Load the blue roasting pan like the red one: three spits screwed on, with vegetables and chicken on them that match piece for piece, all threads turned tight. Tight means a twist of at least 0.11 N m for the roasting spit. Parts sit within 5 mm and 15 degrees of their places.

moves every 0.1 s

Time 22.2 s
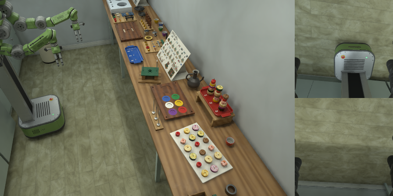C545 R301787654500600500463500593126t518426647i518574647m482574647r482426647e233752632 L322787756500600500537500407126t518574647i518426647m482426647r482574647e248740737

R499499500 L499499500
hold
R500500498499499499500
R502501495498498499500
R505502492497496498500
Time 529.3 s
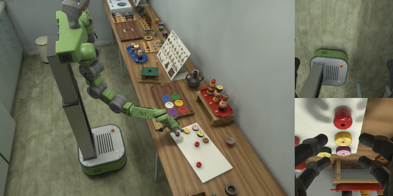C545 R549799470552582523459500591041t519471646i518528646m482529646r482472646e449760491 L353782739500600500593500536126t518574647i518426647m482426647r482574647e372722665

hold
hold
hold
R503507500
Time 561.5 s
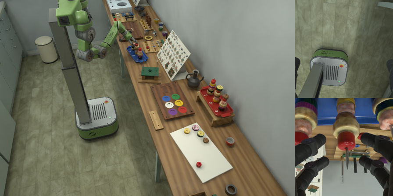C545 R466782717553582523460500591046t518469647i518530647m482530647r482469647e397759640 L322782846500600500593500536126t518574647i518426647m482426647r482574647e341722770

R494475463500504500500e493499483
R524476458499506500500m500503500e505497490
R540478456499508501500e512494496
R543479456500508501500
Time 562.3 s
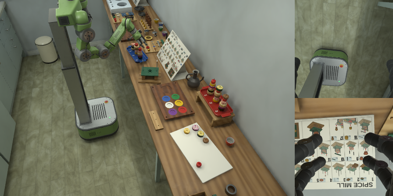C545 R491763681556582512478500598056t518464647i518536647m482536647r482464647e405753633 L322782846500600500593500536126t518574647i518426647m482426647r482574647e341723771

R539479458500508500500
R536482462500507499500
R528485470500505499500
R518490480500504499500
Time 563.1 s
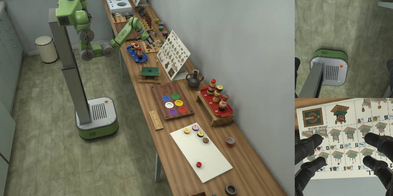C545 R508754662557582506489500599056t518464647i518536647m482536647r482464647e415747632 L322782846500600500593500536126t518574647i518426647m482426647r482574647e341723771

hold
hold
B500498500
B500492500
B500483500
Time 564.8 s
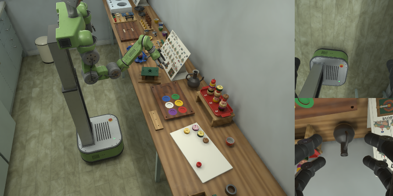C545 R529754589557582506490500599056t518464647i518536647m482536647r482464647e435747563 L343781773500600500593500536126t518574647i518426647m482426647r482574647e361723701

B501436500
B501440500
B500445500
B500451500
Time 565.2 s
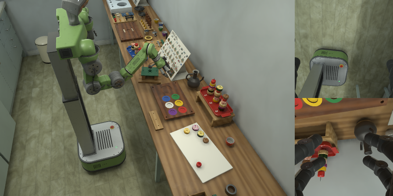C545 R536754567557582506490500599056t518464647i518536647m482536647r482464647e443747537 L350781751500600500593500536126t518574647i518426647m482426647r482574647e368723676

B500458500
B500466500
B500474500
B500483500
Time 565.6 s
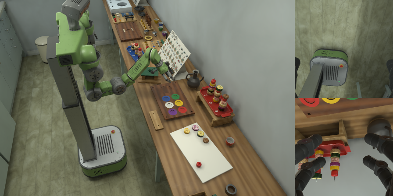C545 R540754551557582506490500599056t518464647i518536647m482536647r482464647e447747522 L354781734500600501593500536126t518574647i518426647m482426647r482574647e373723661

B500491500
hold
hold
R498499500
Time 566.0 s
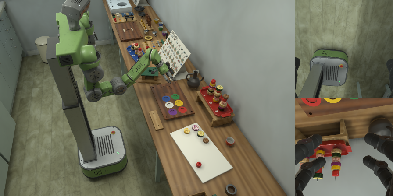C545 R540754551557582506490500599056t518464647i518536647m482536647r482464647e447747520 L355782734500600500593500536126t518574647i518426647m482426647r482574647e373723659

hold
hold
hold
hold
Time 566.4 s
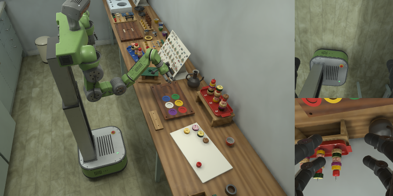C545 R540754550557582506490500599056t518464647i518536647m482536647r482464647e447747520 L354781734500600500593500536126t518574647i518426647m482426647r482574647e373723659

hold
hold
R505505490500501500500
R512513479500502500500
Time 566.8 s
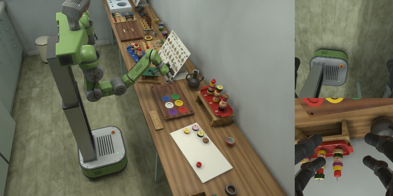C545 R542755548557582505491501600056t518464647i518536647m482536647r482464647e448748519 L354782734500600500593500536126t518574647i518426647m482426647r482574647e373723659

R520522468500503500500
R525527460500504500500
R528529456500504500500
R529530456500504499500
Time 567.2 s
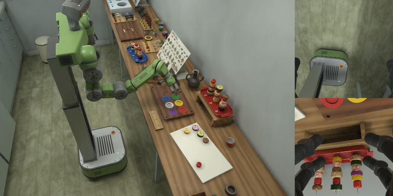C545 R553767531557582502496500600056t518464647i518536647m482536647r482464647e451751514 L355782734500600500593500536126t518574647i518426647m482426647r482574647e373723659

R529531455500504499500
R529531455500505499500
R529531455500505499500
R529530455500504499500
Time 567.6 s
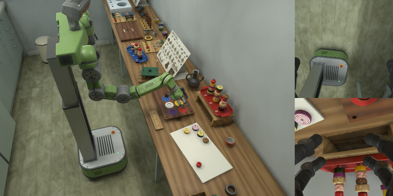C545 R565781512557582498502500600056t518464647i518536647m482536647r482464647e456755508 L354782734500600500593500536126t518574647i518426647m482426647r482574647e373723659

R529530454500504499500
R529531454500505499500
R528530456500505499500
R526527460500504499500
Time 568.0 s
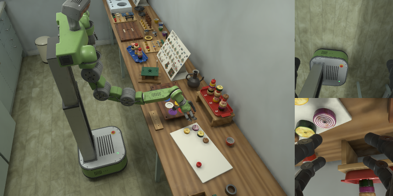C545 R578795493557582495509500600056t518464647i518536647m482536647r482464647e465754502 L355782734500600500593500536126t518574647i518426647m482426647r482574647e373723659

R520521468499503499500
R514514478499502499500
R507506489
R501501496500501500500
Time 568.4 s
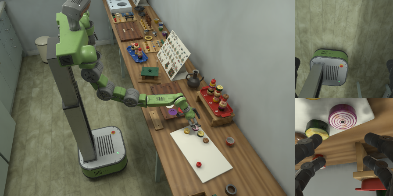C545 R583800485557582493511501599056t518464647i518536647m482536647r482464647e471753498 L355782734500600500593500536126t518574647i518426647m482426647r482574647e373723659

R499499499
hold
R500501499
R505511498
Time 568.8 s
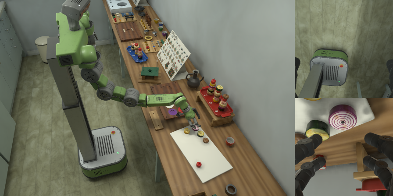C545 R583801485557582493512501599056t518464647i518536647m482536647r482464647e471752498 L354782734500600500593500536126t518574647i518426647m482426647r482574647e373723659

R509522497t500503500i500497500m500497500r500503500
R507527497t500509500i500491500m500492500r500508500
R503525498t500506500i500495500m500495500r500505500
R499515499500500499500t500505499i500493498m500493499r500507499
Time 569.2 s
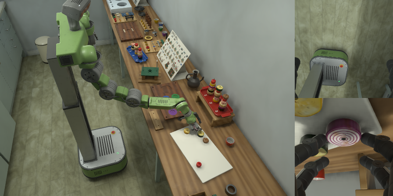C545 R586811484557582493512501599046t518470647i518531647m482531647r482470647e474752498 L355782734500600500593500536126t518574647i518426647m482426647r482574647e373723659

R498505499t500505499i500492498m500492499r500508499
Rm500493499r500507499
R499500499t500506499i500492499m500495499
hold
hold
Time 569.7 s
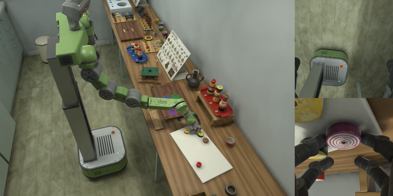C545 R586812484557582493512501599043t518470647i518529647m482523645r482477645e474753498 L354782734500600500593500536126t518574647i518426647m482426647r482574647e373723659

R499487499
R497473502
R488464516500498500500
R476461531500496500500
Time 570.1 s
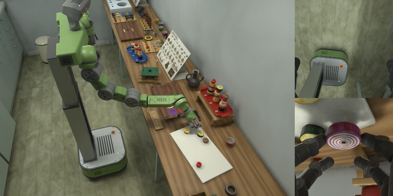C545 R584803487557582493511501599043t518471647i518529647m482522645r482477645e471753499 L355782734500600500593500536126t518574647i518426647m482426647r482574647e373723659

R469463542501496500500
R466466547501495500500
R465468548500495501500
R465469548500495501500
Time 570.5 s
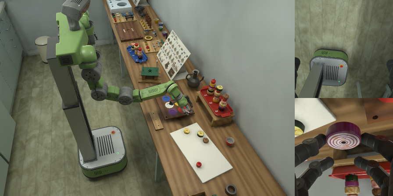C545 R570787507558582497504501600043t518471647i518529647m482522645r482477645e459755506 L354782734500600500593500536126t518574647i518426647m482426647r482574647e373723659

R465469548500495501500
R465469548501494501500
R465469548501494500500
R464468549500495500500e486495515
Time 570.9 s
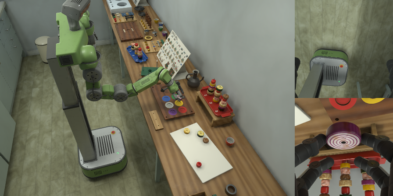C545 R555774528558581502496501600043t518471647i518529647m482522645r482477645e450754512 L355782734500600500593500536126t518574647i518426647m482426647r482574647e373723659

R464468549500495501500e490494515
R465469548501494501500
R466470547501494501500
R468472544500495501500
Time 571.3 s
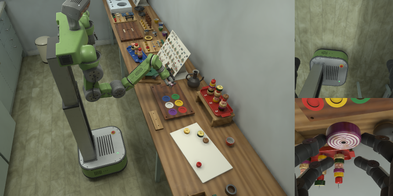C545 R541760550558581506489501599043t518471647i518529647m482522645r482477645e445751519 L354782734500600500593500536126t518574647i518426647m482426647r482574647e373722659

R475478533500496501500
R483484523
R491492511
hold
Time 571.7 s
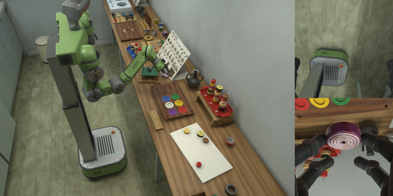C545 R533753561557582508485501599043t518471647i518529647m482522645r482477645e444747523 L354782734500600500593500536126t518574647i518426647m482426647r482574647e373722659

hold
hold
hold
R499499499 B500503500
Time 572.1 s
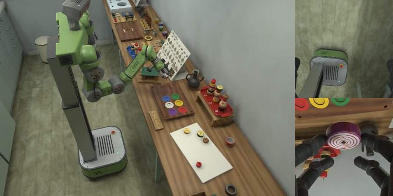C545 R533754561557582508485500599043t518471647i518529647m482522645r482477645e444747523 L355782734500600500593500536126t518574647i518426647m482426647r482574647e373722659

B500508500
B500513500
B500519500
B500524500
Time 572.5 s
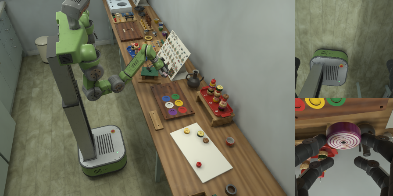C545 R532754566557582508485500599043t518471647i518529647m482522645r482477645e443747528 L353781738500600500593500536126t518574647i518426647m482426647r482574647e372722664

B500529500
B500534500
B500539500
B499542500
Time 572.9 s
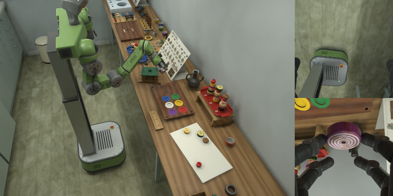C545 R528754580557582508485500599043t518471647i518529647m482522645r482477645e439747542 L349781753500600500593500536126t518574647i518426647m482426647r482574647e368722678

B499546500
B500549500
B500552500
B500555500
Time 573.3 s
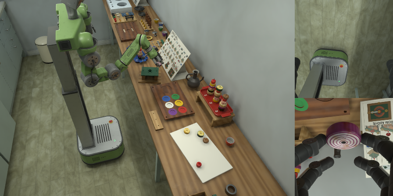C545 R522754600557582508485500599043t518471647i518529647m482522645r482477645e433747562 L343782773500600500593500536126t518574647i518426647m482426647r482574647e362722698

B500557500
B500558501
B499559501
B499559500
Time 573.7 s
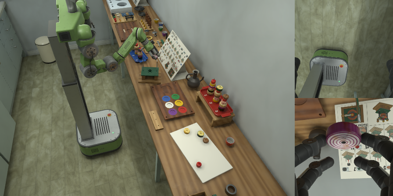C545 R515754625557582508485500599043t518471647i518529647m482522645r482477645e426747586 L336782797500600500593500536126t518574647i518426647m482426647r482574647e355722722

B500559500
B500559500
B500558500
B499556500
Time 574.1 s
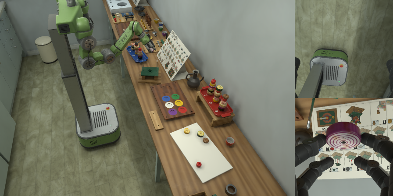C545 R509754646557582508485500599043t518471647i518529647m482522645r482477645e419747611 L330782819500600500593500536126t518574647i518426647m482426647r482574647e348722747

B499553500
B500551500
B500548500
B500545500
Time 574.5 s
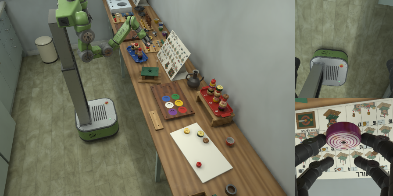C545 R501753671557582508485501599043t518471647i518529647m482522645r482477645e413747633 L322782844500600500593500536126t518574647i518426647m482426647r482574647e342722768

B500541500
B500537500
B500532500
B500527500
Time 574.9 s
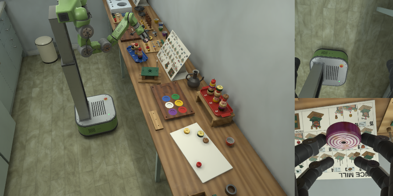C545 R497754687557582508485501599043t518471647i518529647m482522645r482477645e408747648 L318782860500600500593500536126t518574647i518426647m482426647r482574647e337722784

B500522500
B499517500
B499512500
B500506500
